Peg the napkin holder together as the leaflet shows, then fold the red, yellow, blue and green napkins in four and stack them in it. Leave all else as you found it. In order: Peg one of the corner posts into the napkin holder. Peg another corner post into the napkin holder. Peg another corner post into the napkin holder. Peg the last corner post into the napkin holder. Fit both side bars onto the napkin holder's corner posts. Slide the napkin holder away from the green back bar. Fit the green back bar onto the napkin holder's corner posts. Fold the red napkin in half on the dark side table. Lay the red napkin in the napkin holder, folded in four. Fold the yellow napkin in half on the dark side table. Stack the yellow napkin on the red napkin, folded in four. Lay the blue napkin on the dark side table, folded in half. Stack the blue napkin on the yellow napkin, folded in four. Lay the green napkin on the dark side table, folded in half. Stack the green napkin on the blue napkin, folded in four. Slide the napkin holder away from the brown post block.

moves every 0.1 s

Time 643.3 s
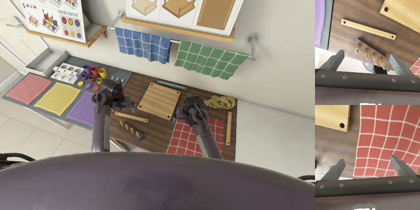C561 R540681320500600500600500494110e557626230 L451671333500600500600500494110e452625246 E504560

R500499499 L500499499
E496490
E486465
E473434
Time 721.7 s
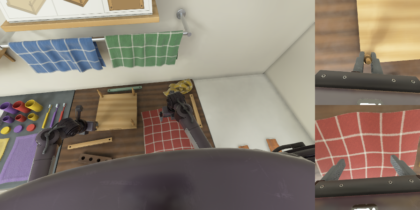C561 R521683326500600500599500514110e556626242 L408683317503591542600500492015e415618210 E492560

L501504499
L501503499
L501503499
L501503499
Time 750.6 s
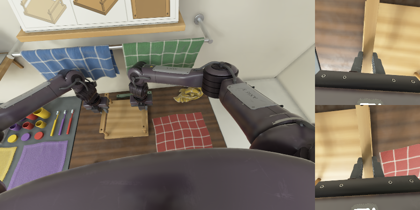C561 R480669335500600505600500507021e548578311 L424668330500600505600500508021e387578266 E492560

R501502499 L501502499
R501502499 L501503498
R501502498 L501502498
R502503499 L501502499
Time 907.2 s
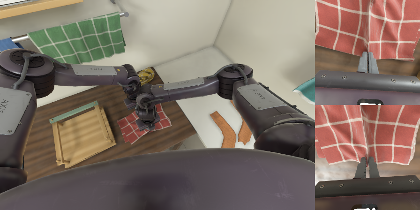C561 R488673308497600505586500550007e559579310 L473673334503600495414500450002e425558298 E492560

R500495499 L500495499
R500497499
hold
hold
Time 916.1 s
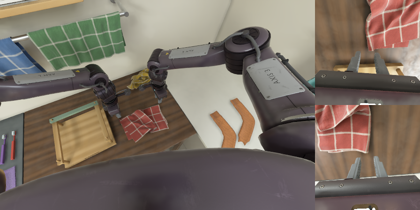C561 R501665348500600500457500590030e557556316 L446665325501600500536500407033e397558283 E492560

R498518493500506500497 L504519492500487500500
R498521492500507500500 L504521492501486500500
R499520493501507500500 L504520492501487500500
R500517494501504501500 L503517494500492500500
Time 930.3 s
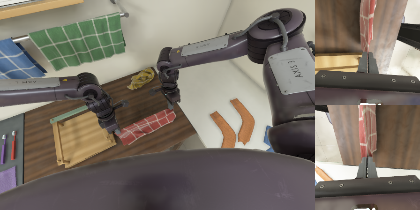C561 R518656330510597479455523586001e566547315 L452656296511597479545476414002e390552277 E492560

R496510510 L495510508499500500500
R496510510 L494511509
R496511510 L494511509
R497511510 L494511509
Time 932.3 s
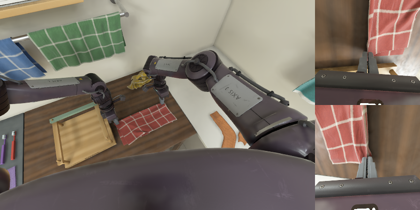C561 R508678350511597478455525586001e534570310 L442677316512597478545475414002e400562285 E492560

R498507505 L495509505
R498504504e484512488 L496507504
R500502501 L497504502
R503501499501500500500 L498502501
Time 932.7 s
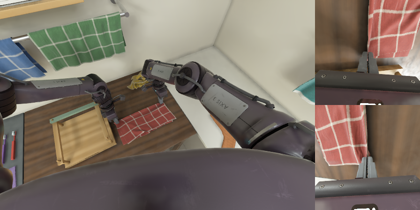C561 R506681353511597478455525586001e528575306 L441680318512597478545475414002e402564286 E492560

R503500498
hold
hold
R503498498501500500522 L499500498500500501522
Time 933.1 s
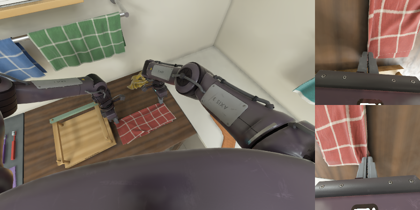C561 R506681353511597478455524586001e528575306 L441681319512597479545476414002e402564286 E492560

L500499498
R503498499
R503498498500500499500 L499499499
L499499499
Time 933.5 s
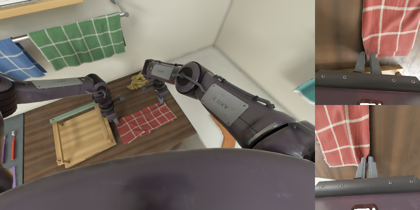C561 R507681353511597479456524586012e528575306 L440680319511597478545476414018e402564286 E492560

hold
R501498497 L500498501
R501497498 L499497503
L499497503
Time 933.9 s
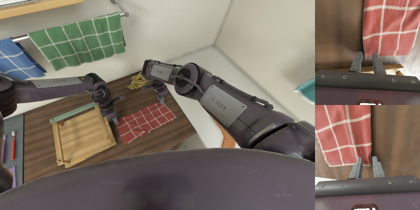C561 R506680353511597479455524586023e527575306 L440680319511597478545476414024e402563286 E492560

hold
hold
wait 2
R503498497
R504498496
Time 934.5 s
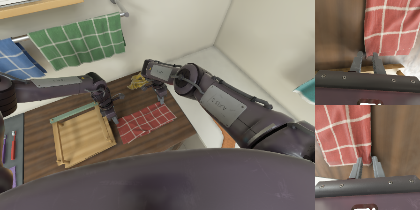C561 R506680353512597479455524586023e527575306 L440680320511597478545476414024e402563286 E492560

R504497496
hold
hold
hold
R505500491501504500500 L503497496501500500500
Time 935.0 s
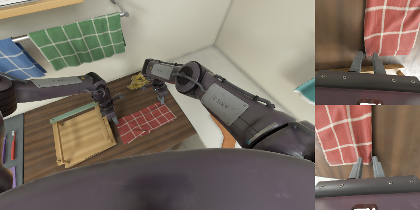C561 R507680353512597479455524586023e528574307 L440680320511597478545476414024e402563286 E492560

R506497486502508501500e527494513 L506495493502500501495
R506492483503512501500 L509494490503500501500
R506489481504515501500 L511493487503500502493
R505490479504517501500 L511492486504500502500
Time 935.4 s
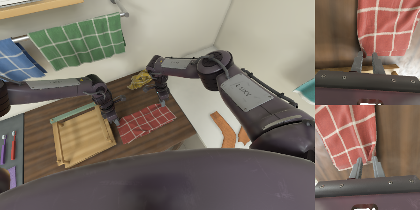C561 R509678347507598482471520594023e546569313 L443678316509598482545480413017e399562284 E492560

R504490479504518501500 L511491486504500502496
R504491479504517500500 L510492486503500502500
R505492480504517500500 L510493487503500502497
R505492480504517501500 L510493487504500502500
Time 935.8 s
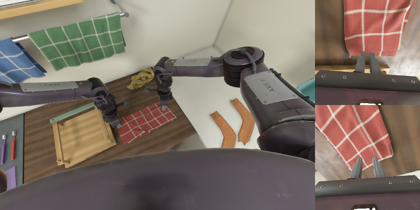C561 R510674340503599487493513599023e563568314 L447675311507599487546485412010e396560282 E492560

R506492480504517501500 L511492487504500502500
R506491480504517501500 L511492486503500502500e501494502
R505491480504517501500 L511492486503500502497e501495502
R505491481504517501500 L511492487504501502500
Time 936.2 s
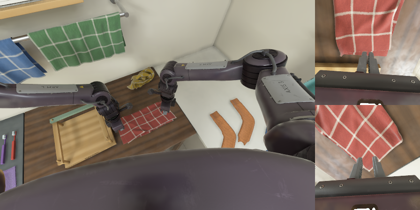C561 R512670331498600494523506597023e575568312 L452671305503600493546492412004e395558282 E492560

R505492481503517500500 L510493486504500501497
R505492480503517500500 L510492487503500501500
R505492481504516501500 L510493487503500502500
R504494486503513501500 L508494490503500502500
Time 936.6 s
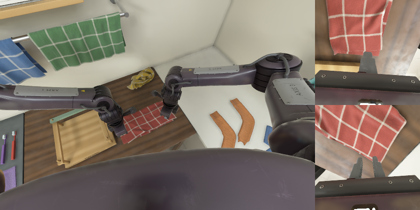C561 R514667323497600501547501588023e583569309 L456668300501600499546498411000e396558283 E492560

R503496491502508500500 L505496493
R501498495501504500500 L502498497
R500499498
hold
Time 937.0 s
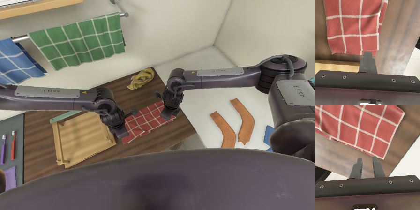C561 R515666321497600503554499584023e585569308 L457667298500600500546500411000e396558283 E492560

hold
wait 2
R499500499
R498501500 L500500498
hold
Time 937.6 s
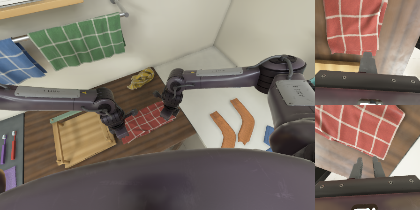C561 R515666321497600503554500584023e584569308 L457667298500600500546500411000e396558283 E492560

hold
hold
R501501498500503499500 L501501498
R502504498499508499500 L502504497
R502507497499512499500e496503501 L503507495
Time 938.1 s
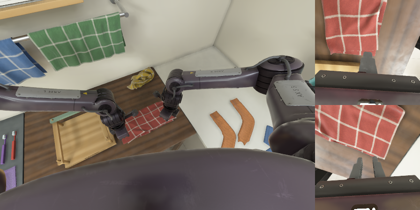C561 R515667320498600502558500581023e584570308 L458668297500600500546500411000e396559283 E492560

R503509496499515499500 L504508494
R503509495498516499500 L505508494
R503509495498516498500 L505509494
R503510495499516498500 L505509493
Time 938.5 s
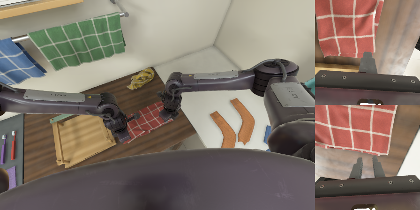C561 R516671319500600500574500567023e583573308 L459671295500600500546500411000e398562284 E492560

R502510496499516499500 L504509494
R502510496499514499500 L504509494e507504504
R501509497499511499500 L503508496
R501509497499506499500 L501508498
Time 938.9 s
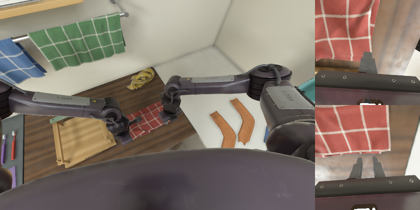C561 R517676318502600498588499548023e581577307 L461676293500600500546500411000e400564285 E492560

R501509498 L501508498
R501510499 L501508498
R500510499 L500508499
R500509499 L500509499
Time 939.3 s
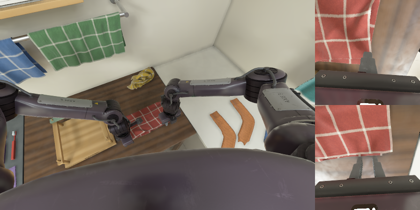C561 R517681317502600497589499546023e580579306 L461680293500600500546500411000e401567285 E492560

R500509500 L500508499
R500507499 L500506499
R500504499 L500503499
R501504499 L500501499
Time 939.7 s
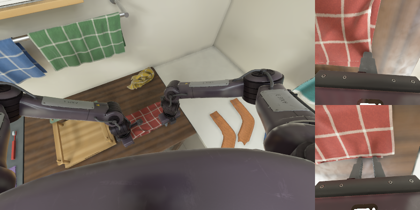C561 R517683318502600497589499546023e580580306 L461683293500600500546500411000e402569285 E492560

hold
hold
L499501500
L497501499
L495501499
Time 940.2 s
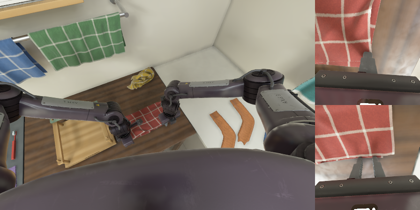C561 R516683318502600497589500547023e580580306 L461683293500600500546500411000e401569285 E492560

L493501499
L493501499
L493501498
L493501498
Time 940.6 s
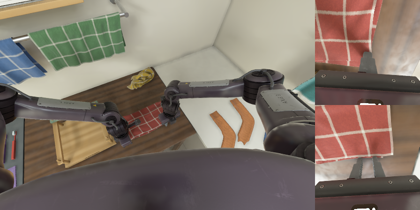C561 R516683318502600497589500547023e580580306 L458683293500600500546500411000e399568284 E492560

L493501499
L493501499
L492501499
L492501499
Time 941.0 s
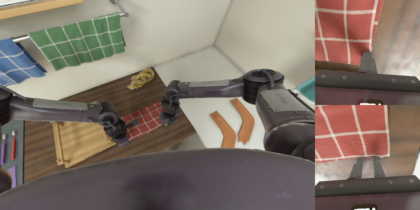C561 R516683318502600497589500547023e580580306 L456683293501600500546500411000e397567283 E492560

L493501498
L494501498
hold
L497501499
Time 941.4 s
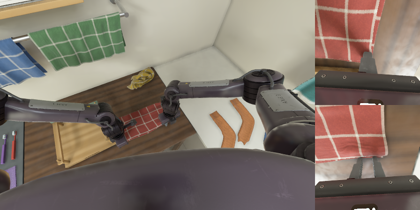C561 R516683318502600497589500547023e580580306 L454683292501600500546500411000e396567282 E492560

hold
hold
hold
R501501498 L499498499500500501506
R501497498 L499494499500500501509
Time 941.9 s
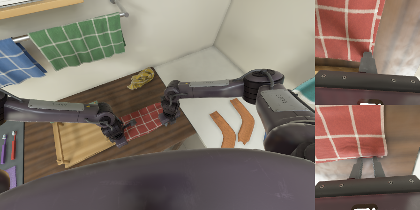C561 R517683318502600497589500546023e580580306 L453683292500600500546500411000e396567281 E492560

R500491499 L500489500
R499486498 L500486501500501500512
R497486496e500493503 L502485505501505499500
R495488495500500500503e497493504 L503486510500509500503
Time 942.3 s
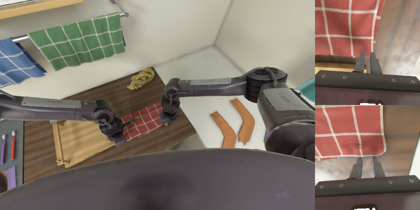C561 R516679317502600497589499546023e581578306 L453678293500600500545500410012e395564281 E492560

R492489493500500500503 L503488516500513500500
R491491491 L504489521500516500503
R489492491 L503489521500517500500
R489492491 L503489520500517499504
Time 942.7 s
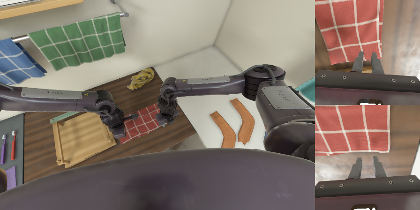C561 R512675314502600497589499546026e578577308 L455673301500600500522500402018e397559284 E492560

R489491490 L504489521500517499500
R490491491 L504490521500517500503
R490492491e490493506 L504490521501517500500
R490492491500500500503e488488508 L504489521500516500503
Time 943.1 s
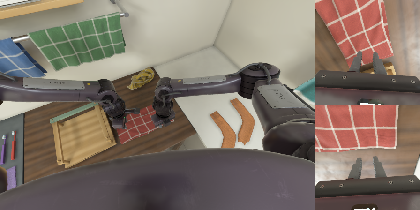C561 R507671310502600497589499546026e574576309 L456668311501600500495500400025e400555287 E492560

R490492490e489492506 L504489521500516500500
R490492490e490498503 L504490520500516499500
R492494493e492497503 L503492515500513499500
R495496495e493494503 L501494509501508500500
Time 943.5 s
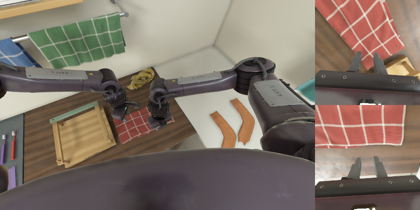C561 R503668306502600497589499546029e570573311 L458664320502600499473500404028e404551289 E492560

R498498497e497496502 L501497504
Re499499501 L501499500500501500500
hold
L500499499
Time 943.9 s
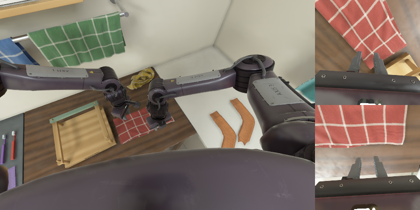C561 R502667306502600497589499546029e569572312 L458663321502600499469500405028e405551290 E492560

L500500500500500500503
R498500498 L502501501500503500500
R496501498501500501503 L505502503500507500504
R494502497 L508504507501512500500
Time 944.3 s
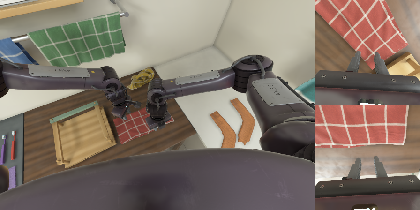C561 R502667306502600497589499546029e569573312 L459664322502600499466500406032e406551291 E492560

R492503496500500500504 L510505509501515501500
R491503496501501500500 L511506510500516501500
R491503496501501500506 L511506510500517500503
R492504497 L510505510501517500500
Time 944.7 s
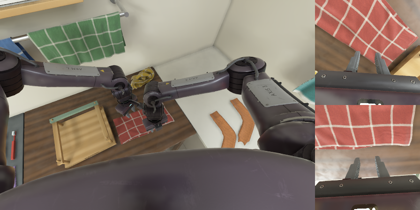C561 R498669304502600499589499546035e565574312 L463666326501600499446500416035e413552294 E492560

R491503496501500501500 L510505510501516500500
R491503496 L510505510501516500500e520499508
R492503496501500500503 L510505510501516500503
R492503497 L511505510500516501500
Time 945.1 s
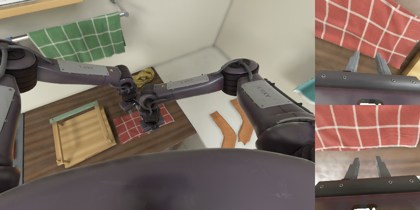C561 R494671303501600500589499546038e561576312 L468669332501600500424501434038e421551297 E492560

R491503497 L510506509500516501500e518509505
R492505497501500501500 L508507509501515500500e513510503
R494507497 L507509506501512500500e511512502
R496509497 L505511503500507500500e507516500
